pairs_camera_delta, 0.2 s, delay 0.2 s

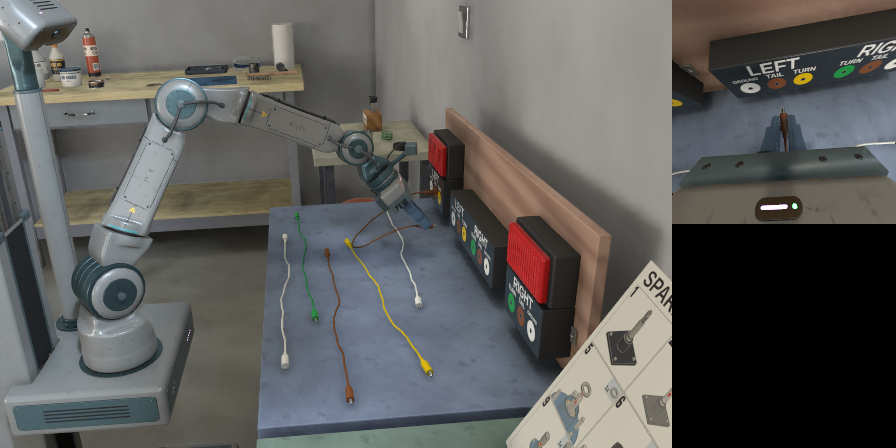R 190 -5 1369, 68 68 26, -2 37 -93, 10. Base. Camera 589, -4 -93 -37

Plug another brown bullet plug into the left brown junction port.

position x=+23 y=+5 z=+7 rotation rx=+0.0 ry=-5.4 rz=-1.9 grip=-10 | base forward=+0 left=+0 turn_left=+0.0
